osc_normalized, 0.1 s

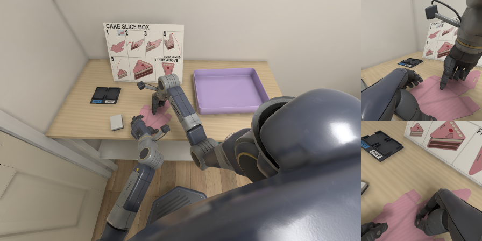R 548 -142 13, -20 42 -89, 91 -27 -33, 0, tips 15 35 125, 18 46 124, 6 43 70, -10 41 62, -21 40 56. L 477 -83 30, 48 -42 -77, -86 -38 -34, 84, tips 17 4 124, 21 -96 125, 4 -96 125, -12 -97 122, -27 -95 107. Base. Camera 90 -35 634, 46 -27 -85, -51 -86 0

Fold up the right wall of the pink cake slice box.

[0.000, 0.000, 0.000, 0.000, 0.000, 0.000, 0.99, 0.000, 0.000, 0.000, -0.001, 0.006, 0.001, 0.000, 0.000, 0.000, 0.000, 0.000, 0.000, 0.000, 0.000, 0.000, 0.006, 0.001, 0.005, 0.000, 0.000, 0.000, -0.73, 0.000, 0.000, 0.000, 0.000, 0.000, 0.000, 0.000, 0.000, 0.000, 0.000, 0.000, 0.000, 0.000, 0.000, 0.000, 0.000, 0.000, 0.000]
